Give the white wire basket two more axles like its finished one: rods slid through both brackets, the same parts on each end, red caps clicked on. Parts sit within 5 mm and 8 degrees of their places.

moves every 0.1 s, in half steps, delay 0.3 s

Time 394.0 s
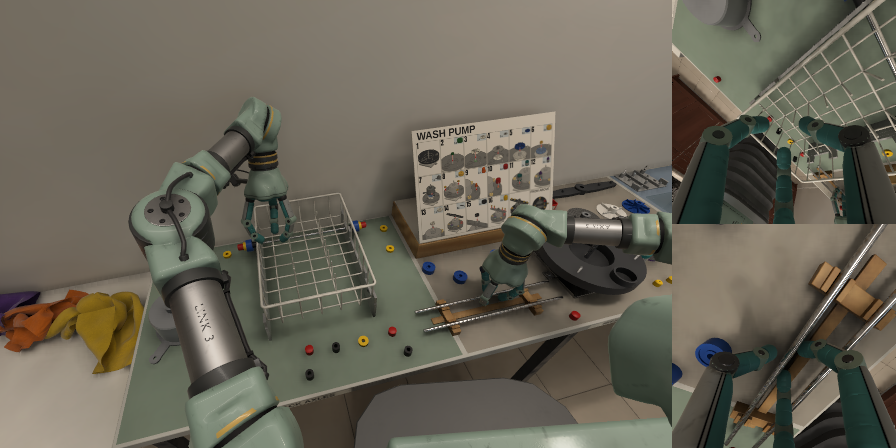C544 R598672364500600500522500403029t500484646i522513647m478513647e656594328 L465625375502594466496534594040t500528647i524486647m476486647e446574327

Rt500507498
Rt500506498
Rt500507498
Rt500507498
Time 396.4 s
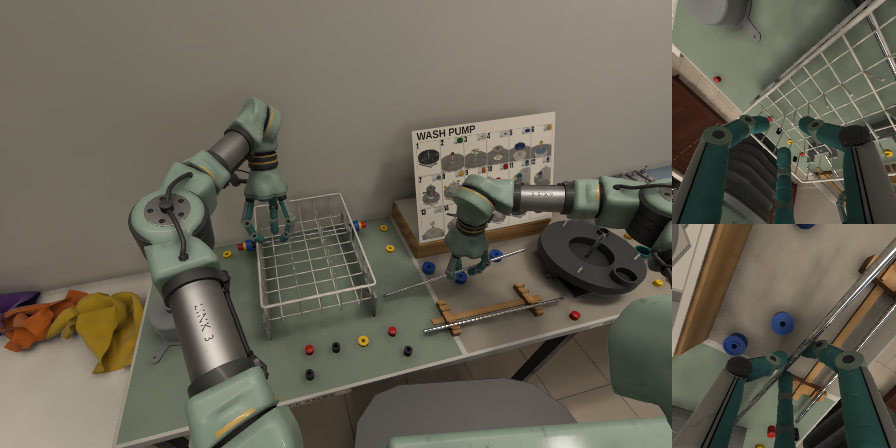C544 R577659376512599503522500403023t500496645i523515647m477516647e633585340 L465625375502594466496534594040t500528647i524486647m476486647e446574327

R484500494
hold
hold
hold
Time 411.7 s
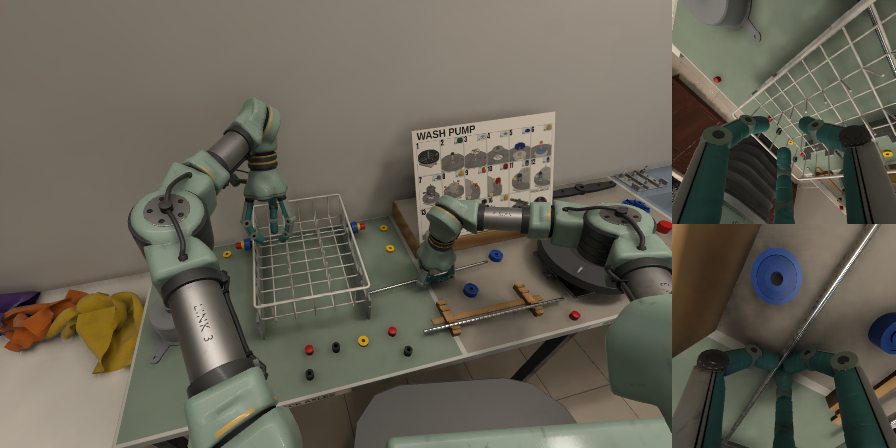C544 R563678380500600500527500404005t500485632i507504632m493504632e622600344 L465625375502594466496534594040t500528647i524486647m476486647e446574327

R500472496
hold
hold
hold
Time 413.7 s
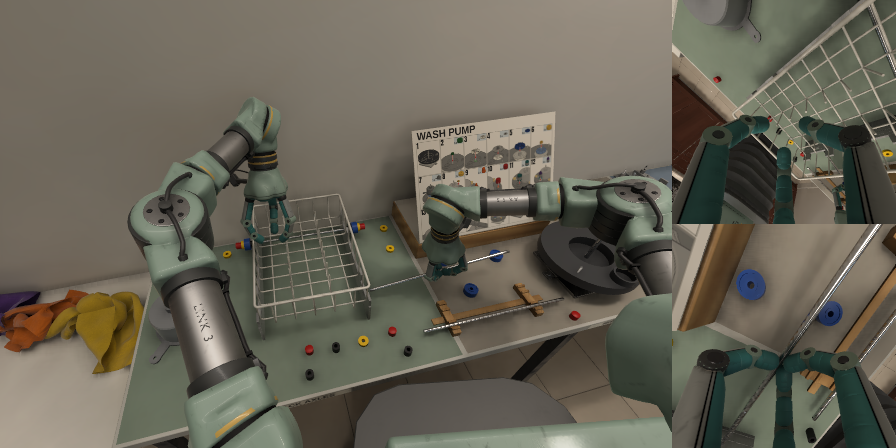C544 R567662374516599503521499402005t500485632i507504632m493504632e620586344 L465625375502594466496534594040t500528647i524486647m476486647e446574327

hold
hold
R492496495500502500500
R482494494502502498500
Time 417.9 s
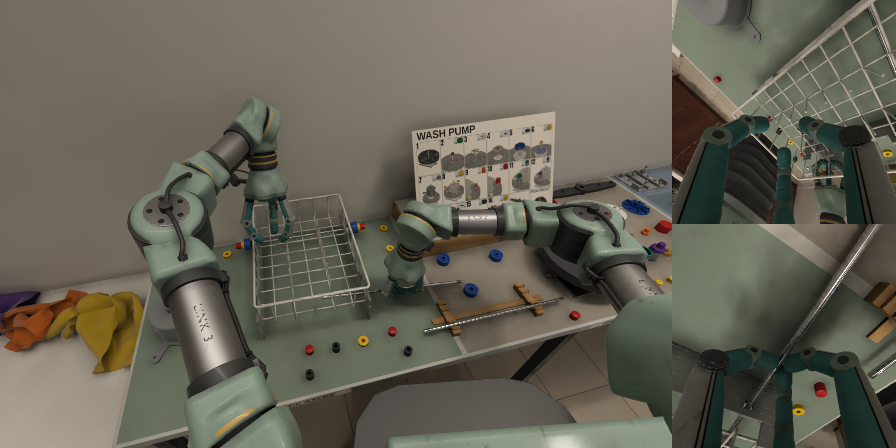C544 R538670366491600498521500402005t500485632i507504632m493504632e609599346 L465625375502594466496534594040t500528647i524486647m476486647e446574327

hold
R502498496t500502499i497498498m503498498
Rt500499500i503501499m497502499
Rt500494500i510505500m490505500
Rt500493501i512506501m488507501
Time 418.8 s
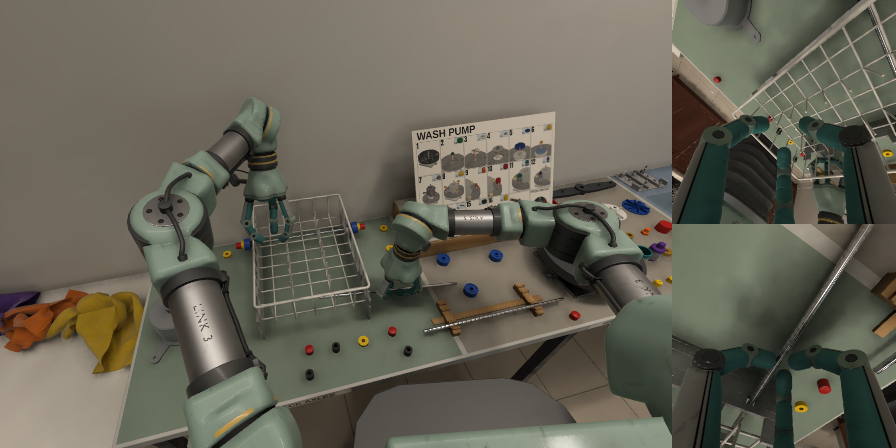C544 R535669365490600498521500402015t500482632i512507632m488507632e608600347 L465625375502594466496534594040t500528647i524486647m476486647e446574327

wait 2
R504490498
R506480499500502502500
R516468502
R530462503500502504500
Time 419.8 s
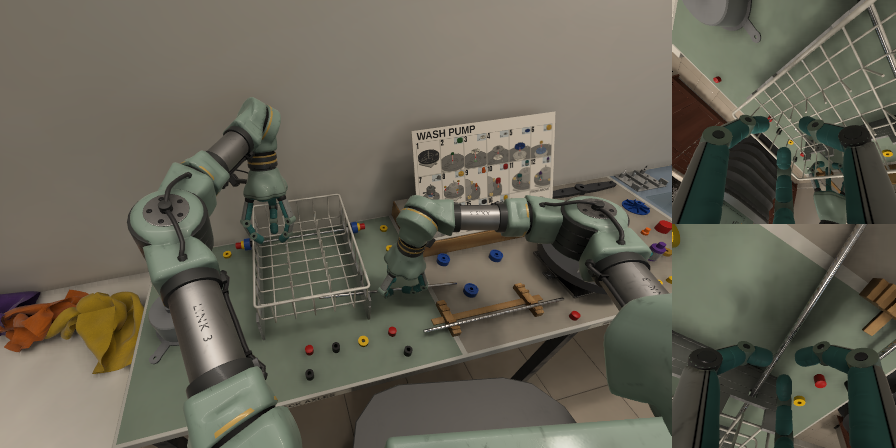C544 R538665366489599498520500402028t500478633i519511633m481511633e610598346 L465625375502594466496534594040t500528647i524486647m476486647e446574327

R633492521
R623494520
R601494516
R579496514
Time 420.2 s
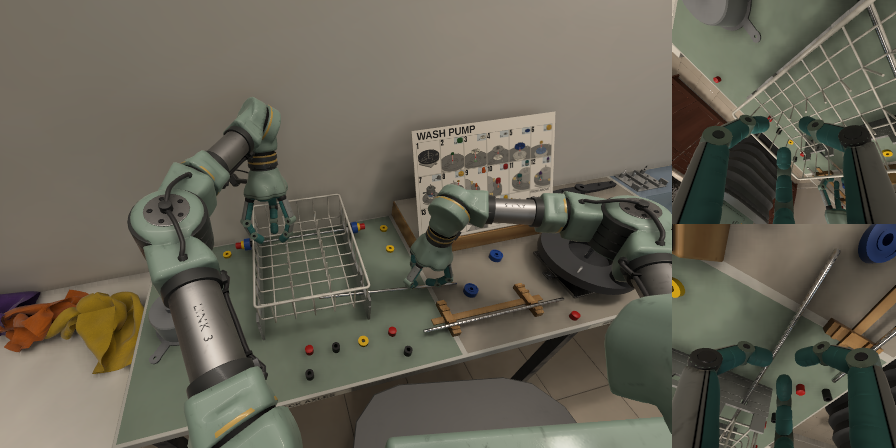C544 R554662369487599497519500402028t500478633i519511633m481511633e625595344 L465625375502594466496534594040t500528647i524486647m476486647e446574327

R553496509
R532498505500500500500
hold
hold
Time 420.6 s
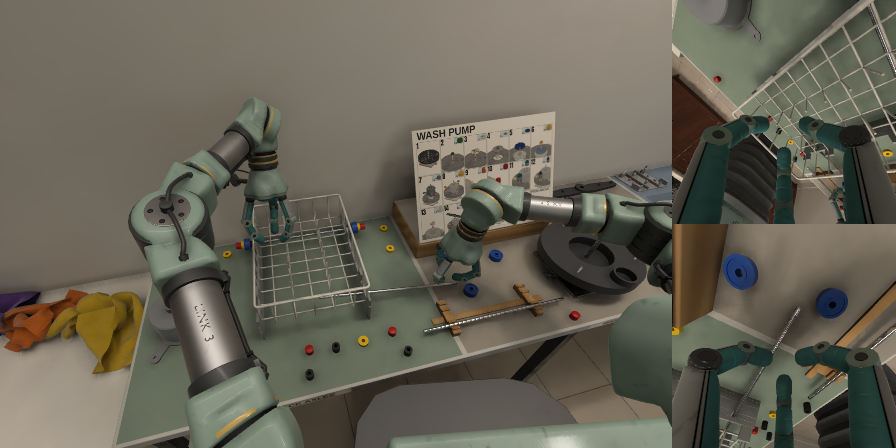C544 R569662372486599497518500402028t500478633i519511633m481511633e638594339 L465625375502594466496534594040t500528647i524486647m476486647e446574327

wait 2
Rt500498502i502501502m498501502
Rt500485510i513508510m487507510
Rt500467516i532519516m468518516
Rt500455512i544526511m456525511
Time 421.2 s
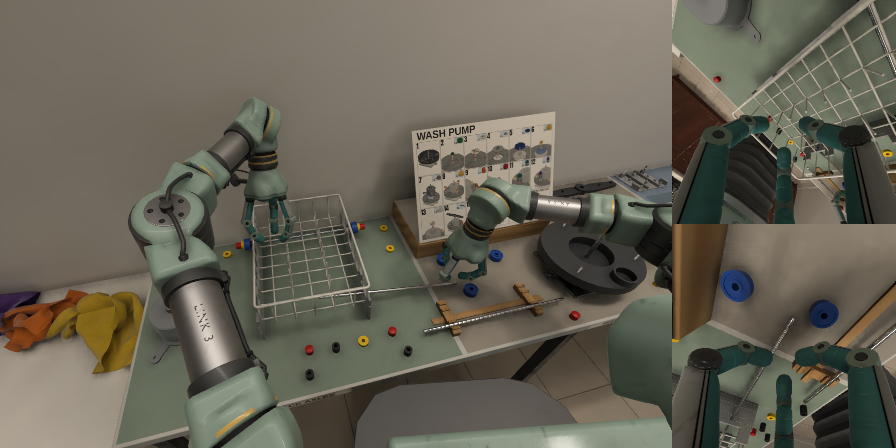C544 R573662373486599497518500402028t500478633i519511633m481511633e641594338 L465625375502594466496534594040t500528647i524486647m476486647e446574327

Rt500459504i538522503m462522503
Rt500472498
R500496496
Rt500495498m497502499
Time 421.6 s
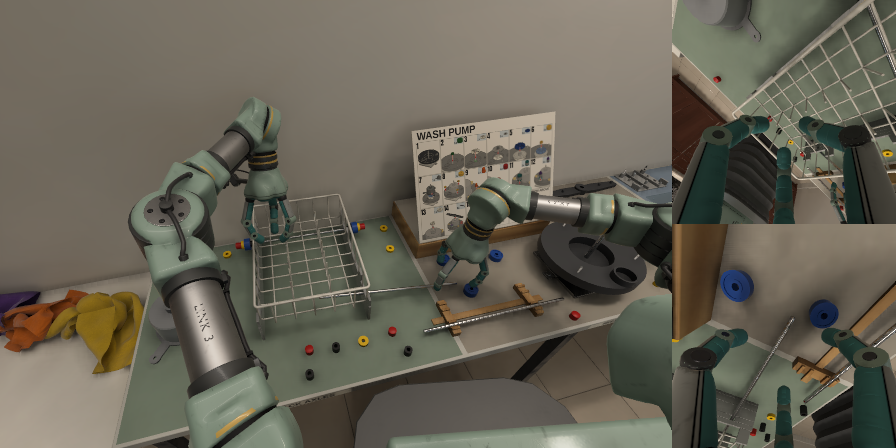C544 R573662373486599497518500402112t500438649i556532649m444532649e641594338 L465625375502594466496534594040t500528647i524486647m476486647e446574327

hold
R500498498t500509500i493496500m507496500
R500500500500500498500t500513500i490494500m510494500
R498502500498498498500t500512499i491495499m509495499
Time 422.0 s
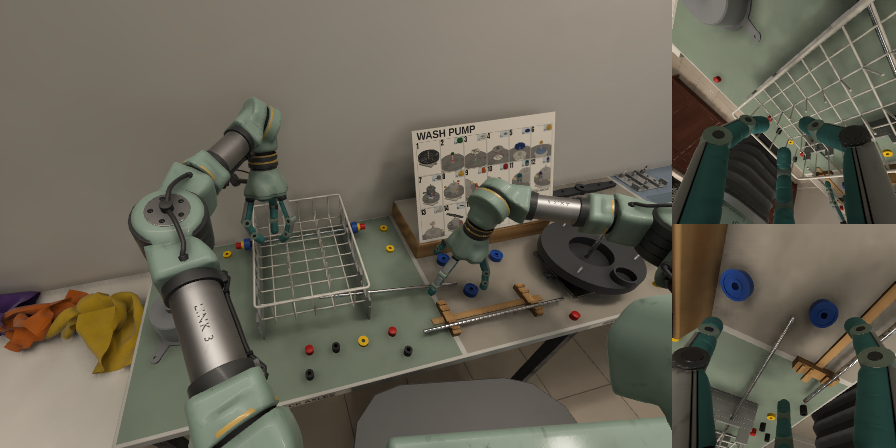C544 R573662372486599497519500402142t500418647i570541647m430540647e641594338 L465625375502594466496534594040t500528647i524486647m476486647e446574327

R498502500t500508499i492495499m509495499
R498500500498496498500t500505500i491495500m509495500
R498498500498496500500t500505500i490494500m510494500
R496498500498494500500t500505500i490494500m510494500
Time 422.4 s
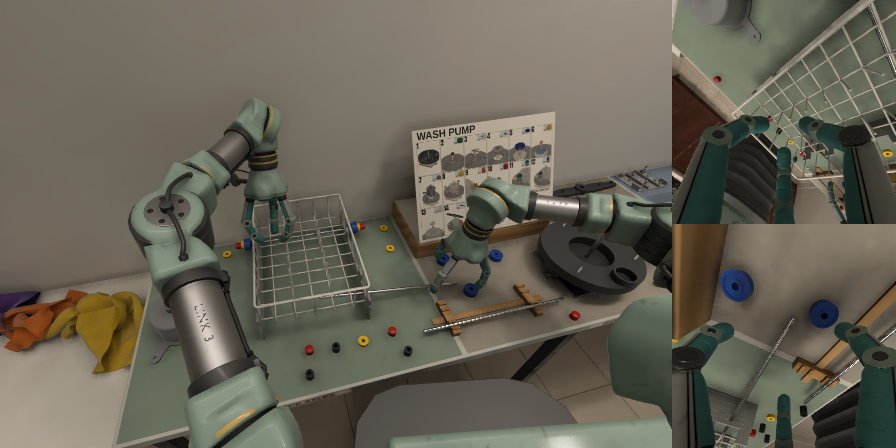C544 R572662373487599497519499402122t500432646i560535647m440534647e640594338 L465625375502594466496534594040t500528647i524486647m476486647e446574327

R496498500498494500500t500506500i490494500m510494500
R498498500498494502500t500508500i490494500m510494500
R500498500t500509500i490494500m510494500
R502500498500500502500t500509500i490494500m510494500
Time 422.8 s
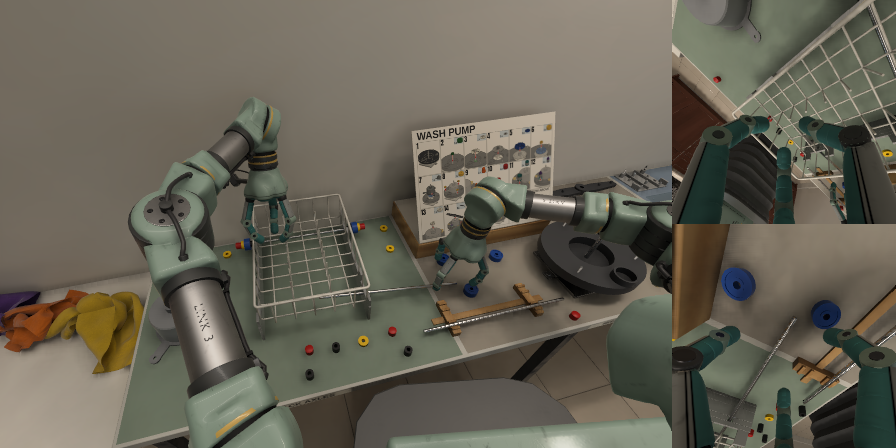C544 R572662373487599495521498402102t500438646i550529647m450528647e639594338 L465625375502594466496534594040t500528647i524486647m476486647e446574327

R502500496502502502500t500508500i490494500m511494500
R502500496502504502500t500509500i489494500m511494500
R502500496504504502500t500512500i489494500m511494500
R502502496t500512500i489494500m511494500
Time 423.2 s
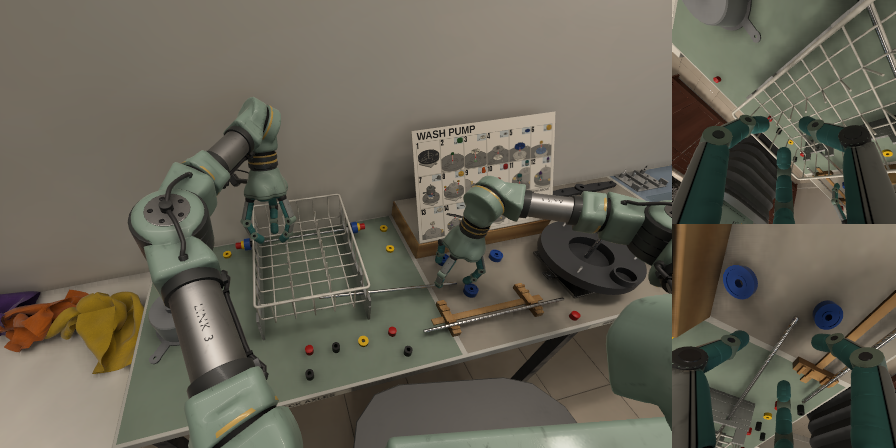C544 R572663373487599494523497403074t500449647i536521647m464521647e639594339 L465625375502594466496534594040t500528647i524486647m476486647e446574327

R502504496502504502500t500512500i493496500m506496500
R502506496t500512500i495497500m505497500
R502508496t500512500i496498500m503498500
R502510496502502500500t500501500i496498499m503498499
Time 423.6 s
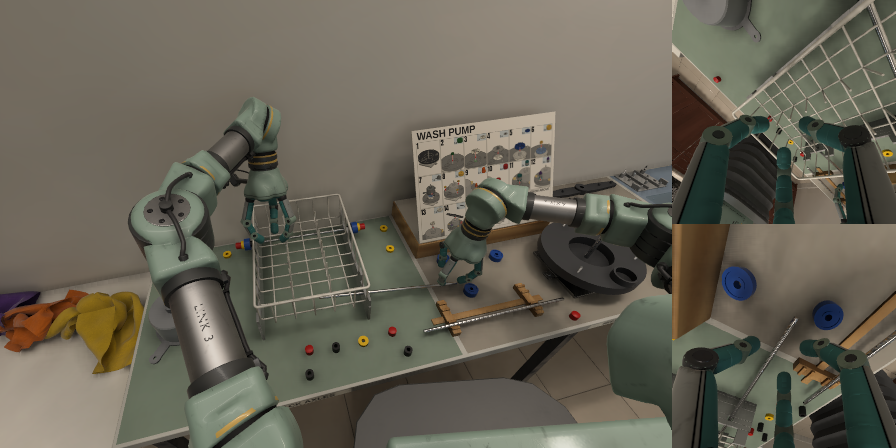C544 R572663373486599496521499402045t500463647i524514647m477514647e640595338 L465625375502594466496534594040t500528647i524486647m476486647e446574327

R502510496t500503498i492495497m508496497
R502510498t500501500i499499500m501500500
R502510498t500506499i497498499m504498499
R500510498t500507498i494497497m506497497
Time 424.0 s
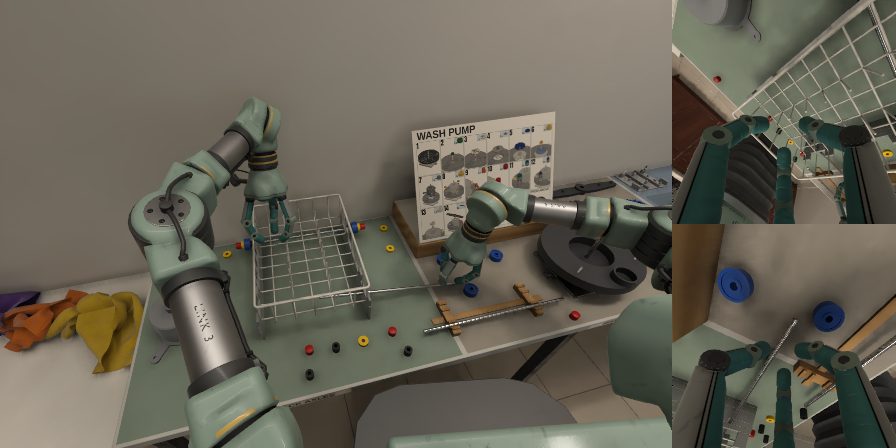C544 R572665373485599497520500402031t500473647i519511646m481511646e640596338 L465625375502594466496534594040t500528647i524486647m476486647e446574327

R500508498t500501501i503502501m498501501
R500506498t500499501i502501501m498501501
Rt500499501i506503502m494503502
hold
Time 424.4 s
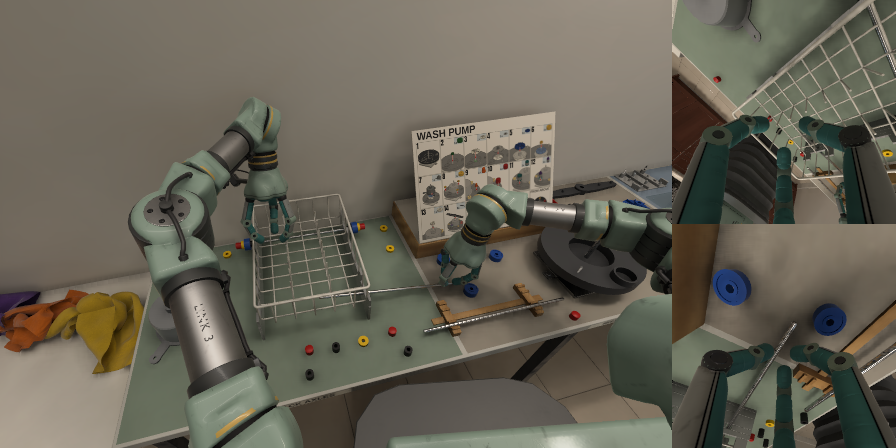C544 R572667373485599497519500402018t500479645i513508644m487508644e641597338 L465625375502594466496534594040t500528647i524486647m476486647e446574327

Rm498501501
hold
hold
R500508496
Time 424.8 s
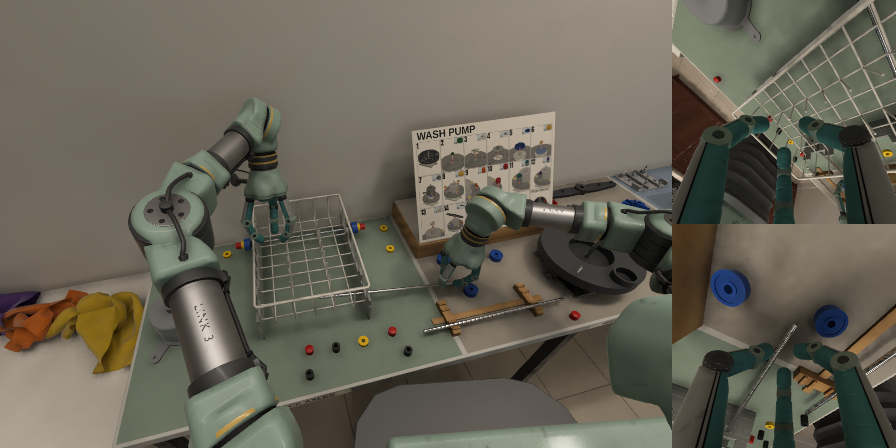C544 R572668373485599497519500402028t500478646i519511646m481511646e641598338 L465625375502594466496534594040t500528647i524486647m476486647e446574327

R498520496t500500501
R498528496
R500528498
R500518498
R500510498
R500504498
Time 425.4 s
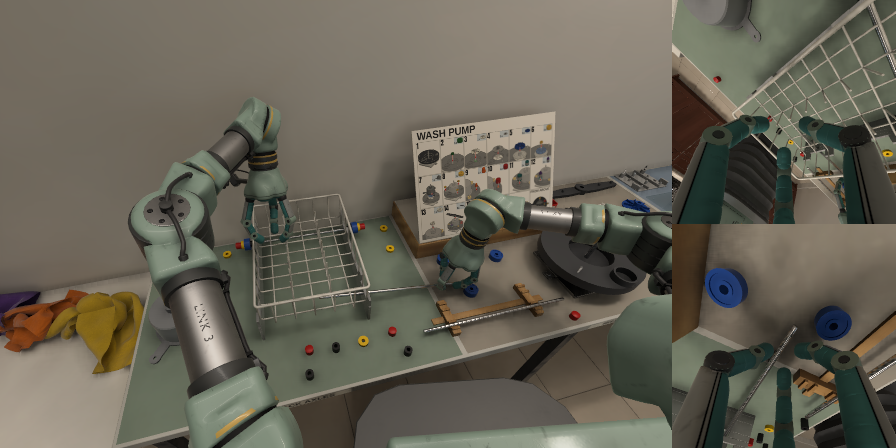C544 R572669373485599497519500402028t500478647i519511646m481511647e640600338 L465625375502594466496534594040t500528647i524486647m476486647e446574327

hold
hold
hold
Rt500505500i497498500m504498500
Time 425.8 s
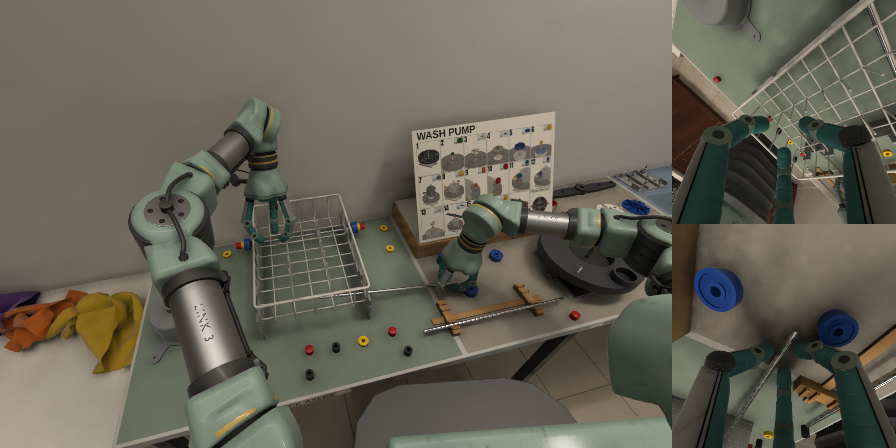C544 R572673373485599497520500402028t500478647i519511646m481511647e640601338 L465625375502594466496534594040t500528647i524486647m476486647e446574327

Rt500506500i496498500m505497500
Rt500506500i496498500m505497500
Rt500506500i496498500m505497500
Rt500506500i496498500m505497500
Rt500506499i496498500m505497499
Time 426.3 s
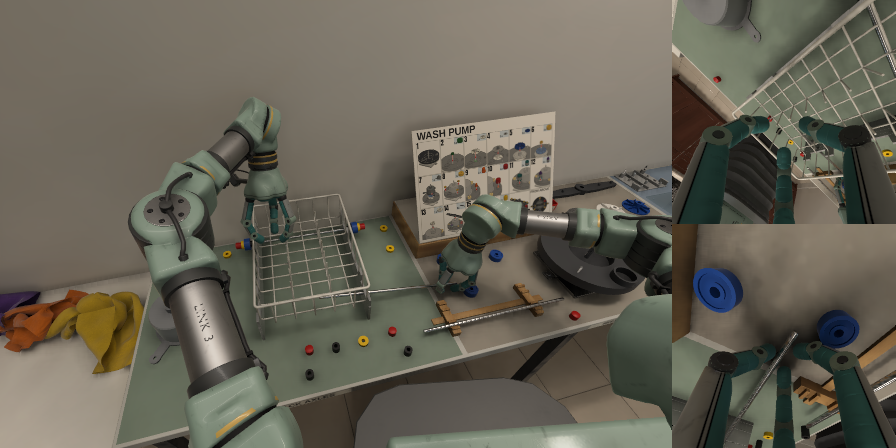C544 R572673373485599497519500402022t500482647i517510646m484509647e640601338 L465625375502594466496534594040t500528647i524486647m476486647e446574327

Rt500500499i496497500m501499499
Rt500500499i495497500
hold
Ri495496499
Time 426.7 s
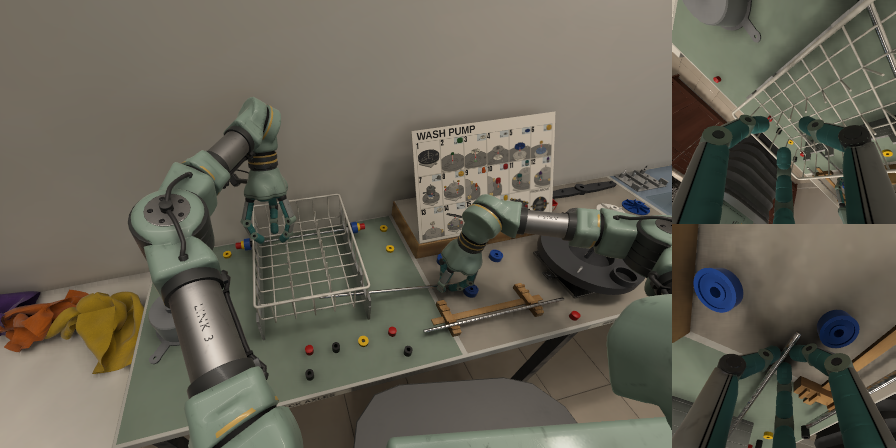C544 R572673373485599497520500402012t500487648i513508647m488508647e640601338 L465625375502594466496534594040t500528647i524486647m476486647e446574327

Ri495496499
Ri495496499
Rt500504498i496497498m503498499
Rt500509496i491493494m509495496
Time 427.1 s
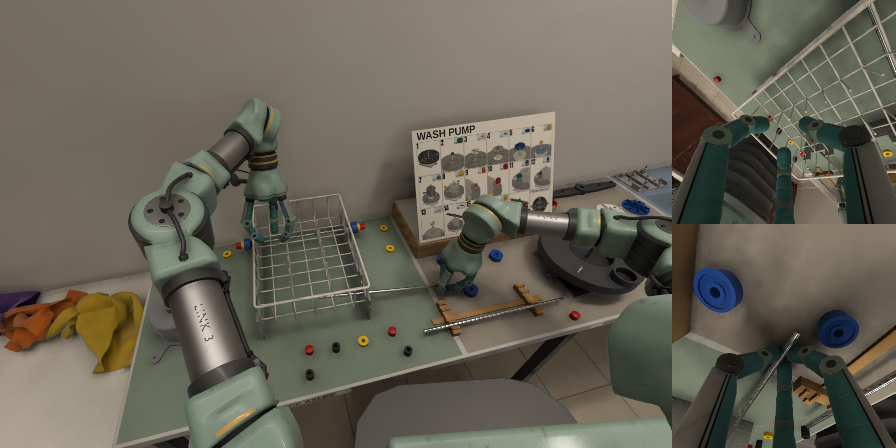C544 R572673373485599497519500402010t500485647i509506647m489507646e640601338 L465625375502594466496534594040t500528647i524486647m476486647e446574327

Rt500514493i486490489m514492491
Rt500515493i486489489m514491491
Ri486490490
Rt500514493
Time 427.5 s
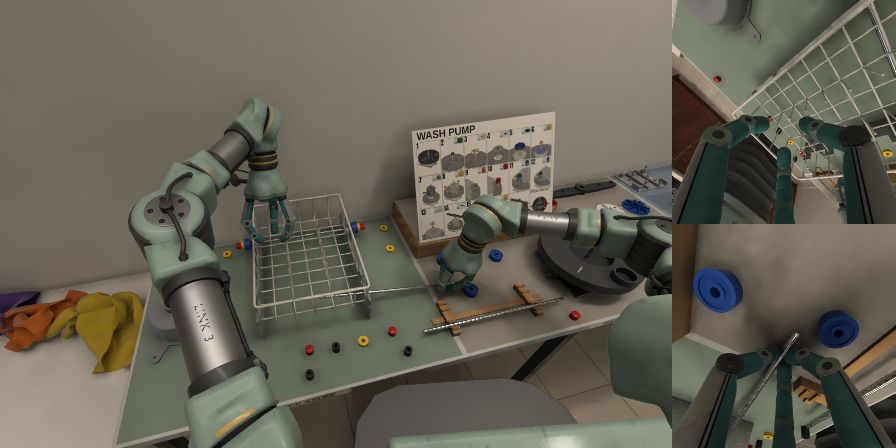C544 R572673373485599497519500402006t500486647i506506647m491506646e640601338 L465625375502594466496534594040t500528647i524486647m476486647e446574327

hold
hold
R500492498500498498500
R500486498501500494500
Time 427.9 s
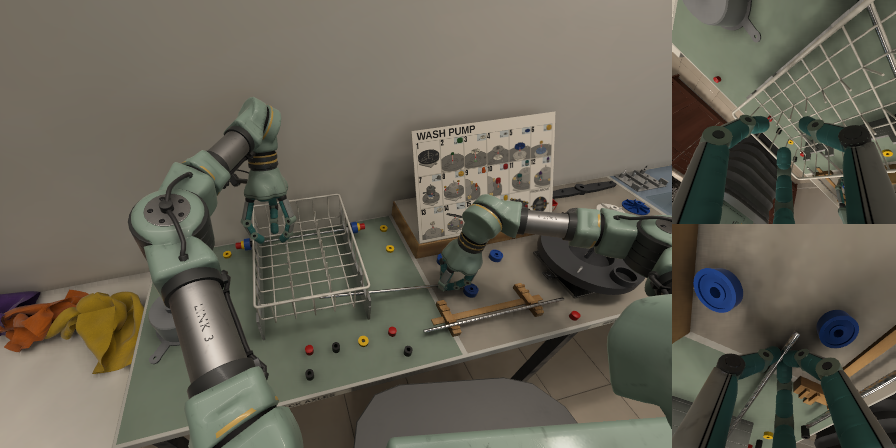C544 R572673373485599497519500402002t500487647i504505645m493505644e640601338 L465625375502594466496534594040t500528647i524486647m476486647e446574327

R500478496503500490500
R494470495503500486500t500510495i490492493m510494494
R485464492504500484500t500505498i495495496m504497497
R471460489504500482500t500502499i496495497m503497498
R459466486502502484500t500503499i494496496m505498498
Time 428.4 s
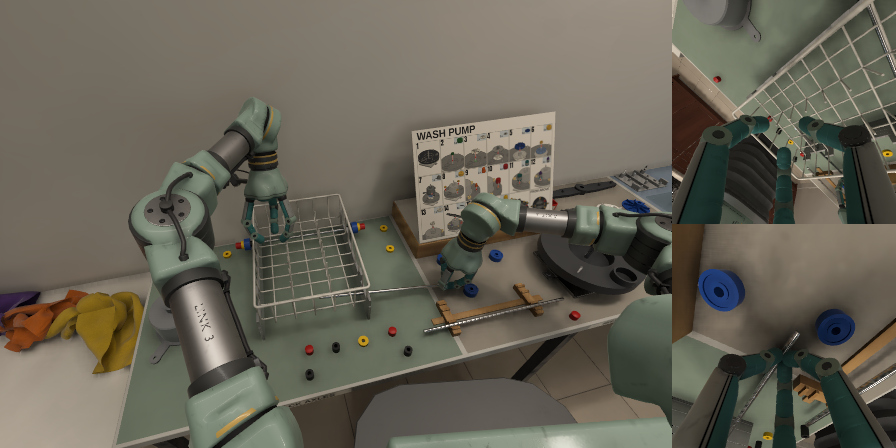C544 R572672373487599497520500402001t500490646i504505645m493505645e639600338 L465625375502594466496534594040t500528647i524486647m476486647e446574327

R447472487501502486500t500500502i499499501m500501502
R457484490t500502502m501500502
Rt500503501m503500502
Rt500505499m505498500
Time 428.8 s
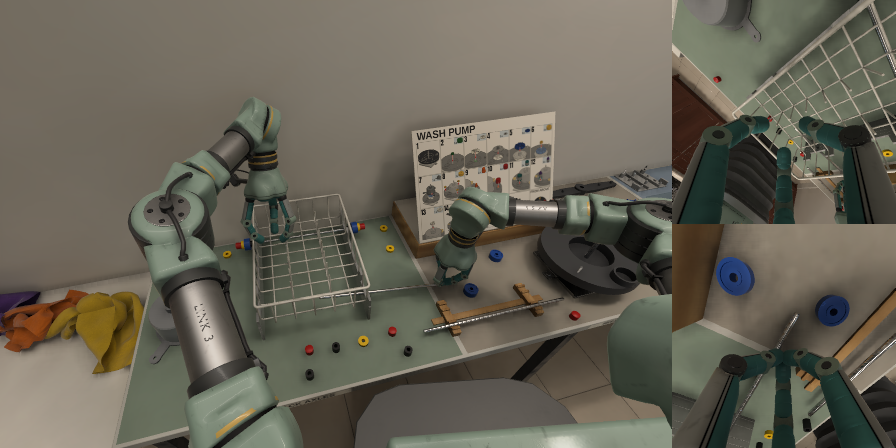C544 R568666372497600499519500402000t500491645i505503646m492503645e633594341 L465625375502594466496534594040t500528647i524486647m476486647e446574327

Rt500505498i495496497m505498497
R502496496t500505497i493495496m506497496
Rt500505497
Rt500505498
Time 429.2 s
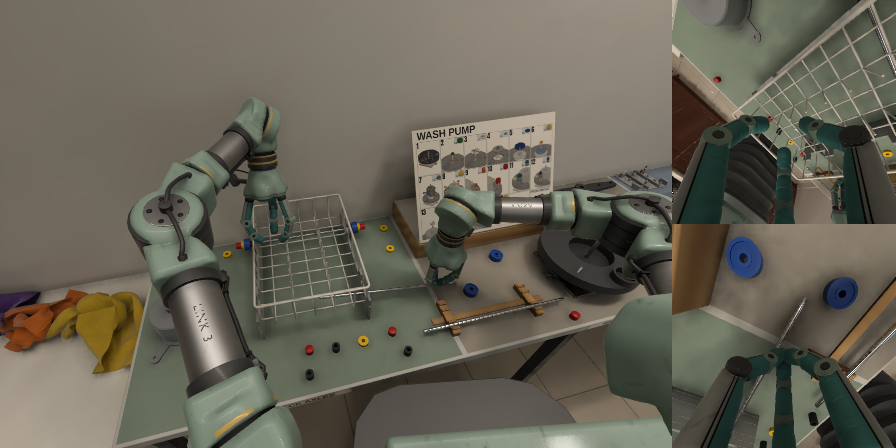C544 R564665371500600499519499402000t500492648i506504648m492504648e627593343 L465625375502594466496534594040t500528647i524486647m476486647e446574327

Rt500504498i494496497m505498497
R502498498t500499499i500499498m500500498
R504496498t500490499i509504499m493505499
R502488498t500486500i513507499m489507500
R502472498i512506500
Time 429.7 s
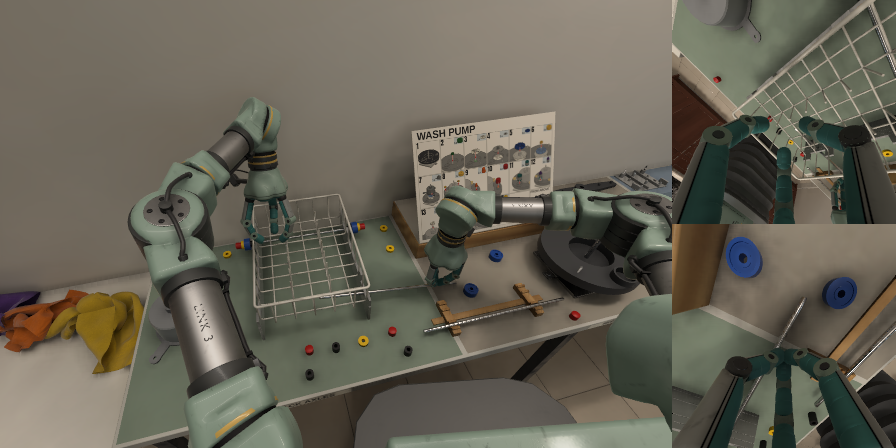C544 R564665371500600499519499402000t500493647i505504648m492504647e627592343 L465625375502594466496534594040t500528647i524486647m476486647e446574327

R500444498
R500422498
R506414499
R516422502
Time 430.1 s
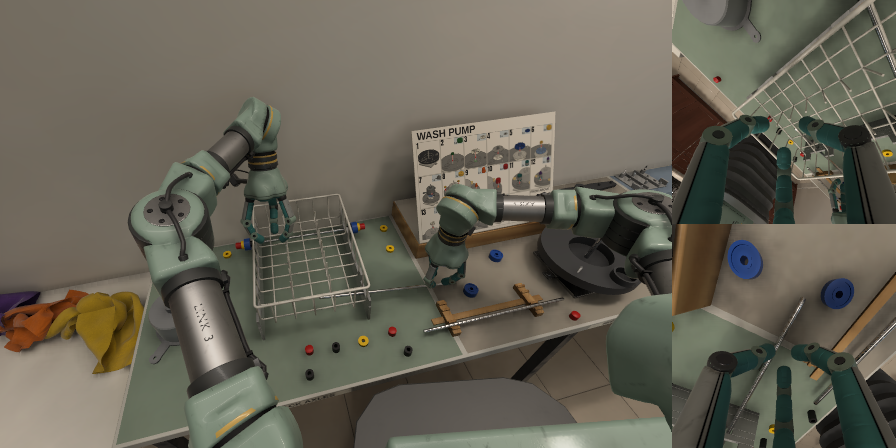C544 R564664371500600499519499402022t500480647i515509646m484510646e628592343 L465625375502594466496534594040t500528647i524486647m476486647e446574327

R536444506
R555466511
R577482518
R585490518
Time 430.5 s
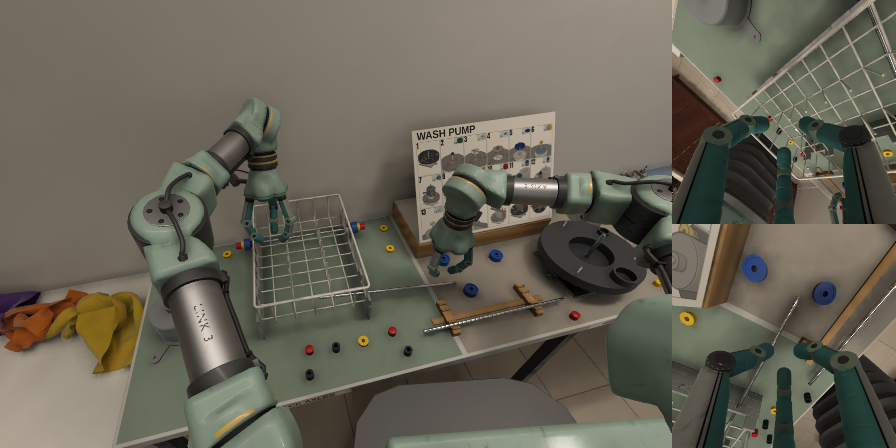C544 R565651371500600499519499402027t500478647i519511646m481511647e628584342 L465625375502594466496534594040t500528647i524486647m476486647e446574327

R579492518502500500500
R563494512
R540496506
hold
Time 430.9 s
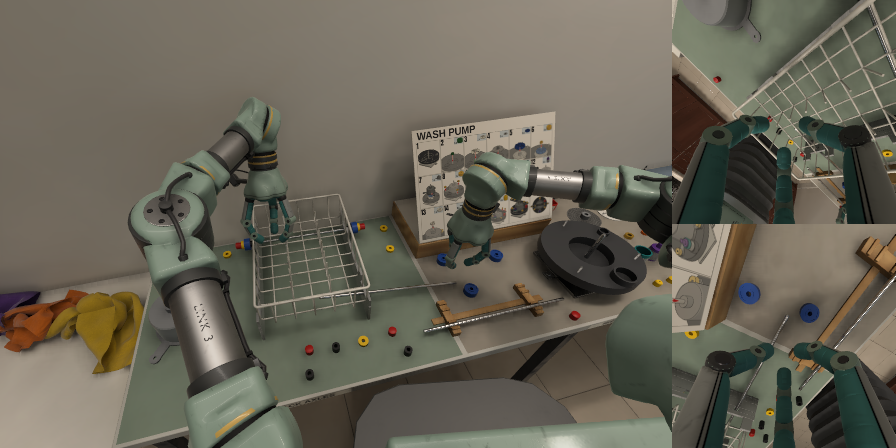C544 R576648374500600499519499402027t500478647i519511646m481511647e635581339 L465625375502594466496534594040t500528647i524486647m476486647e446574327

hold
hold
hold
R490512495500500504500
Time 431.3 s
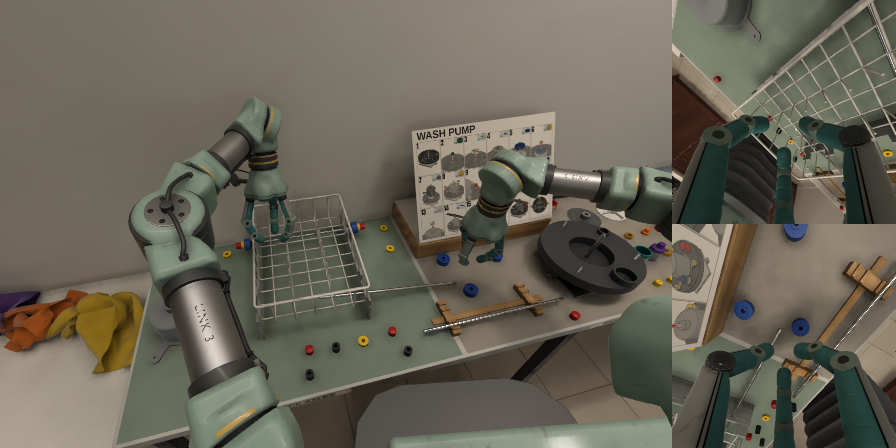C544 R582647375499600500519500402027t500478647i519511646m481511647e641581336 L465625375502594466496534594040t500528647i524486647m476486647e446574327

R480528494499500508500
R467552491497498514500
R459568490496498518500
R457574488496498520500
R461572488496498518500
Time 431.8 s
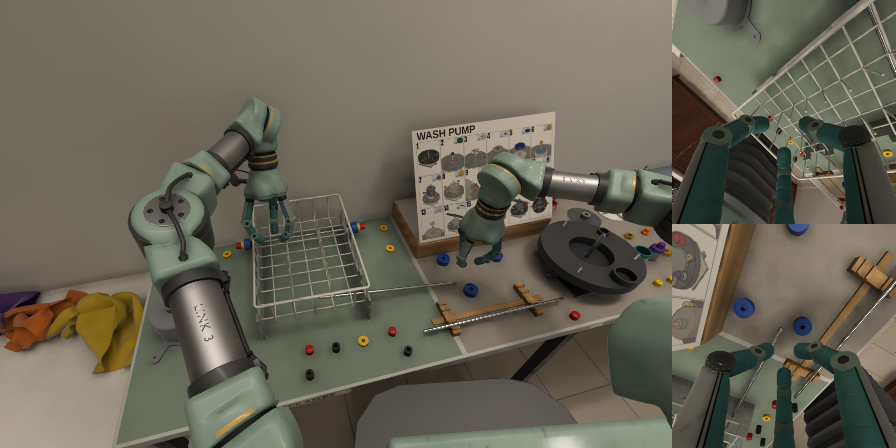C544 R580650375497600500519500402027t500478647i519511646m481511647e641582336 L465625375502594466496534594040t500528647i524486647m476486647e446574327

R473564491499498514500
R485554492
R494536495
R498520496
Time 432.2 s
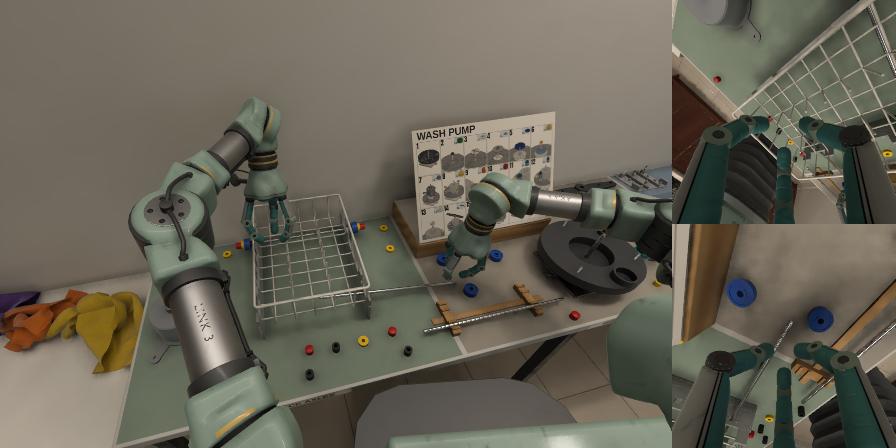C544 R574660374489599498520500402027t500478647i519511646m481511647e640592338 L465625375502594466496534594040t500528647i524486647m476486647e446574327

R500506498
hold
hold
R500512498
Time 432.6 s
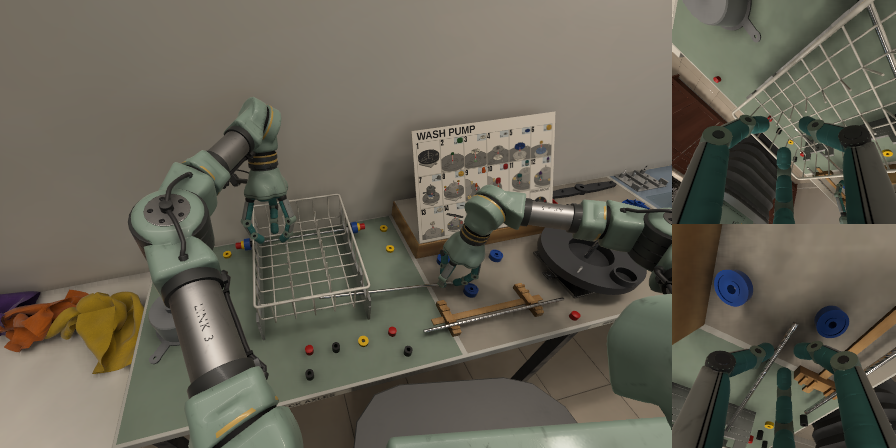C544 R572667373485599497521500402027t500478647i519511646m481511647e640598338 L465625375502594466496534594040t500528647i524486647m476486647e446574327

R500526498
R500534496
R500530496
R500520498
hold
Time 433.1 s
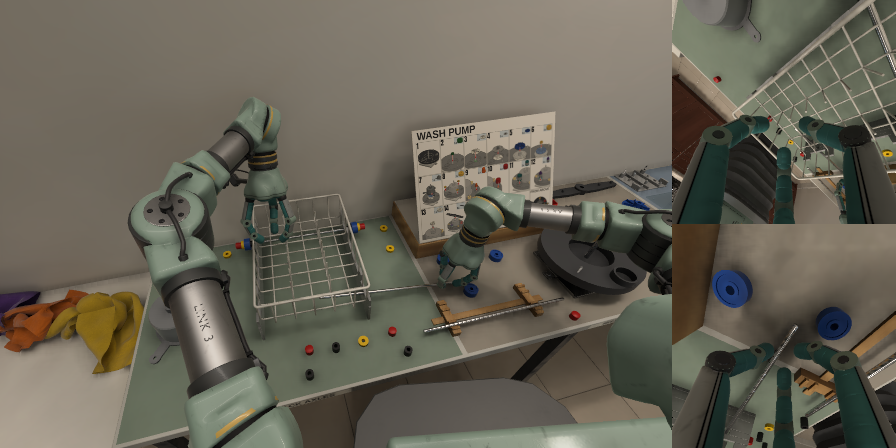C544 R572669374485599497521500402027t500478647i519511646m481511647e640599338 L465625375502594466496534594040t500528647i524486647m476486647e446574327

R500504498
hold
hold
Rt500506500i497498501m505497500
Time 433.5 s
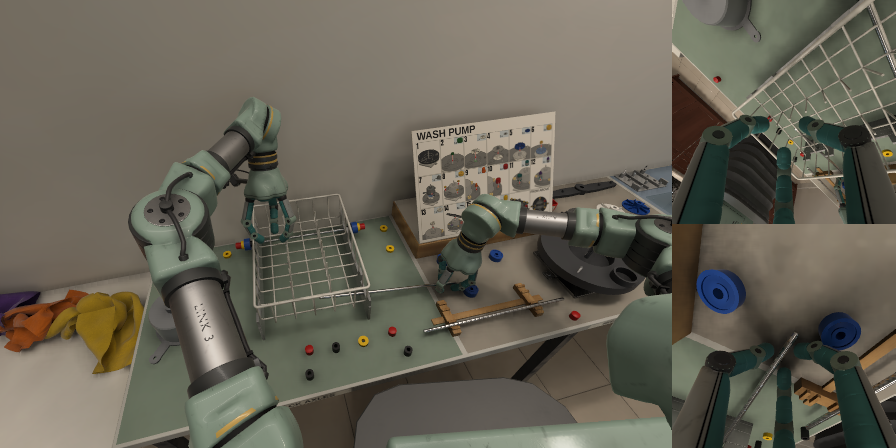C544 R572673373485599497521500402027t500478647i519511646m481511647e640601338 L465625375502594466496534594040t500528647i524486647m476486647e446574327

hold
Rt500506500i497498501m505497500
Rt500506499i496498500m505497499
Rt500506500i496498500m505497500
Rt500501500i496498500m505497500
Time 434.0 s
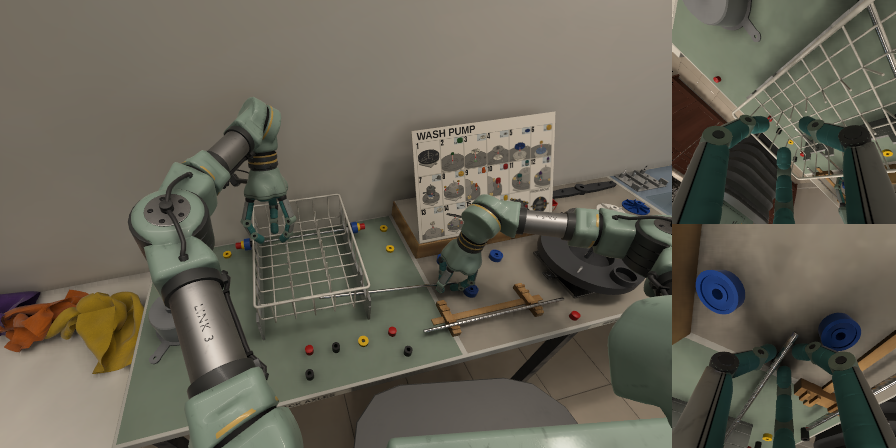C544 R572673373486599497521500402020t500483647i516509646m484509647e639601338 L465625375502594466496534594040t500528647i524486647m476486647e446574327

Ri496497500m499500500
Ri496497500
Ri496497500
Ri496497500
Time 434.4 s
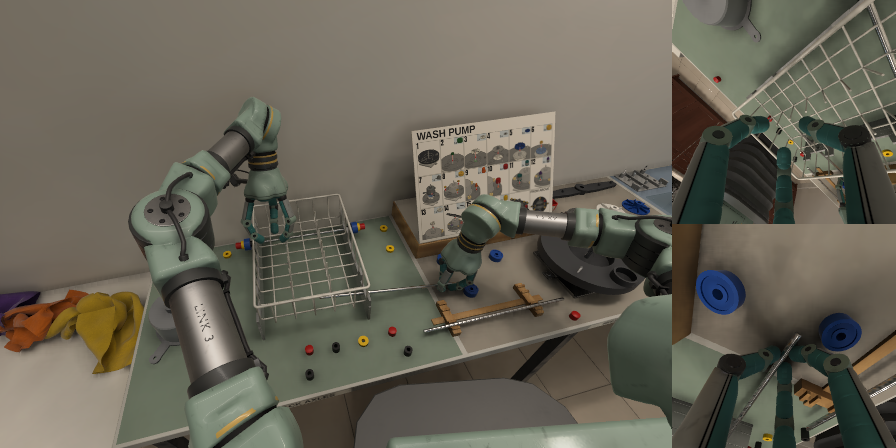C544 R572673374486599497521500402012t500486648i512508647m489507647e639601338 L465625375502594466496534594040t500528647i524486647m476486647e446574327

Ri495496500
Ri495496500
Rt500507497i494495496m507496497
Rt500512494i489492491m513493493
